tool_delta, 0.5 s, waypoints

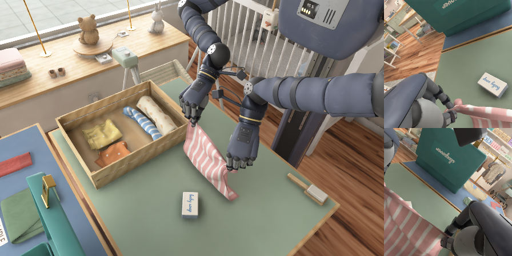R 28 606 603, -6 98 -21, -65 -20 -74, 0, tips 13 42 125, 16 53 126, 6 45 63, -10 43 56, -22 42 51. L 135 621 450, 1 100 0, 35 -1 94, 0, tips 16 -40 124, 17 -56 124, 7 -45 63, -10 -43 57, -22 -42 52. Base. Camera 1604, 2 72 69, 100 -3 0

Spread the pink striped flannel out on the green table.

R505468513506502501501t504520492i505477490m500500500r500500500l501499501 L484524516495496500500t500494498i501506498m500500500r500500500l500500499 B500500500
